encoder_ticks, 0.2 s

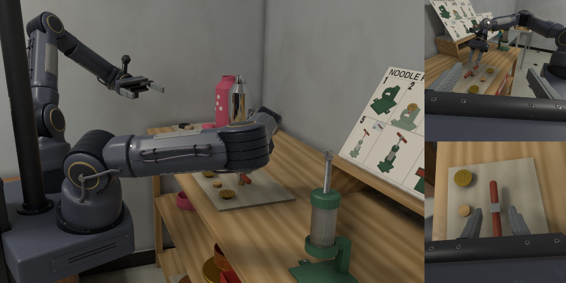R joints 46 65 71 88 127 -52 -42, 575 -135 96, 23 61 -75, 93 -36 -1, 44. L joints 41 23 15 98 51 91 51, 428 215 285, 7 -99 -13, -100 -6 -5, 110. Torso joints 463. Base. Camera -262 -1044 546, 59 75 -30, 79 -61 0
2575,2789,2855,3052,3487,1458,1568,44,2510,2311,2222,3158,2624,3083,2623,110,463,0,0,2048

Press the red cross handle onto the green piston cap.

2576,2803,2856,3045,3489,1453,1545,44,2510,2312,2222,3158,2624,3083,2623,110,463,0,0,2048
